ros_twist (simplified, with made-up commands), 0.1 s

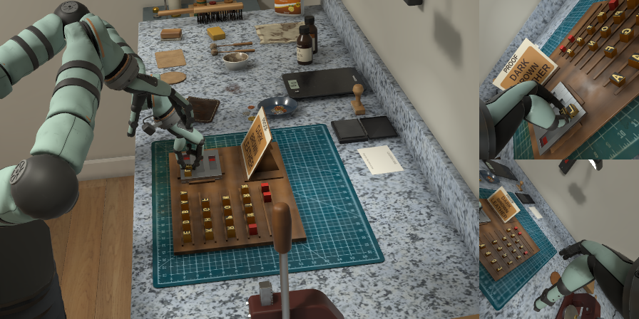R 419 -207 326, 0 0 -100, 100 0 0, 81, tips 13 -10 103, 18 89 104, 3 90 105. L 518 130 46, -15 4 -99, -97 17 15, 4, tips 13 -27 104, 13 -51 105, 6 -38 53. Base. Camera 260 -1457 952, 20 85 -49, 96 -27 -6

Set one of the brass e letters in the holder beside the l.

right_twist: {linear: {x: 0.000, y: 0.000, z: 0.000}, angular: {x: 0.00, y: 0.00, z: 0.00}}
right_gripper: {position: 0.081}
right_thumb: {thumb_x: 0.000, thumb_y: 0.000, thumb_z: 0.000}
right_index: {index_x: 0.000, index_y: 0.000, index_z: 0.000}
right_middle: {middle_x: 0.000, middle_y: 0.000, middle_z: 0.000}
left_twist: {linear: {x: -0.012, y: 0.002, z: -0.017}, angular: {x: -0.08, y: -0.55, z: 0.00}}
left_gripper: {position: 0.000}
left_thumb: {thumb_x: 0.000, thumb_y: 0.000, thumb_z: 0.000}
left_index: {index_x: 0.000, index_y: 0.000, index_z: 0.000}
left_middle: {middle_x: 0.000, middle_y: 0.000, middle_z: 0.000}
cmd_vel: {linear: {x: 0.000, y: 0.000}, angular: {z: 0.00}}
